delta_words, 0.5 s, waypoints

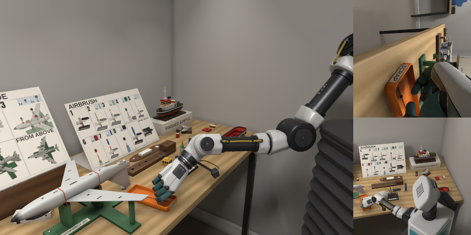R -61 516 735, -64 74 21, -29 3 -96, 5, tips 17 32 106, 18 61 108, 7 43 71, -10 40 64, -21 39 57. Base. Camera 538, 0 31 95, 100 0 0

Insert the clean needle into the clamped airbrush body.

R up 69 open 1t500500500i500500500m500501503r500500502l500500502 B500500500
